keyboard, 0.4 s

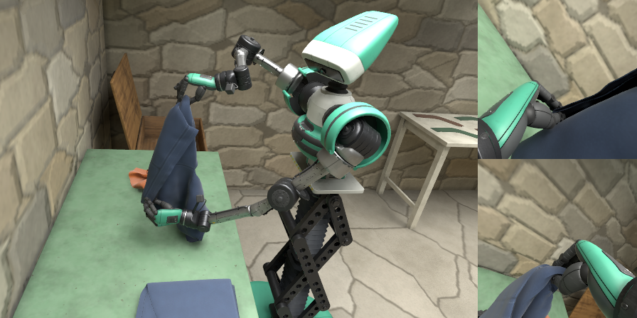R -150 408 1136, -57 82 4, -82 -57 5, 0, tips 15 34 123, 22 49 125, 4 44 124, -12 47 122, -28 85 110. L -248 788 1087, -76 -12 64, 64 1 77, 0, tips 16 -37 126, 21 -51 126, 7 -49 126, -12 -47 122, -28 -49 109. Base. Camera 1750, 5 47 88, 99 -11 0

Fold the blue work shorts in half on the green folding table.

-
